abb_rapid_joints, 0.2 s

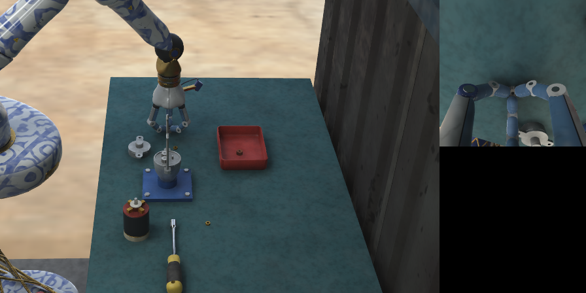R joints -45 43 2 99 -2 39 114, 395 354 6, 0 1 -100, 41 -91 -1, 10, tips 0 -13 132, 12 6 132, -11 6 132. Torso joints 523. Base. Camera 1089 -1169 1113, -28 77 -57, 93 36 4
MoveAbsJ [-44.8,42.5,2.2,98.5,-2.0,38.7,114.0], vmax, fine, tool0;
g_MoveTo 10.0;
Set_thumb [0.0,-13.2,131.9];
Set_index [11.5,6.1,132.4];
Set_middle [-11.3,5.9,132.4];
Set_torso [522.9];
Set_base [0.0,0.0,0.0];

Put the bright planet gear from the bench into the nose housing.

MoveAbsJ [-44.8,42.6,2.2,98.5,-2.0,38.7,114.0], vmax, fine, tool0;
g_MoveTo 0.0;
Set_thumb [0.0,-9.3,129.9];
Set_index [4.5,3.1,127.4];
Set_middle [-4.3,2.9,127.4];
Set_base [0.1,0.1,0.0];
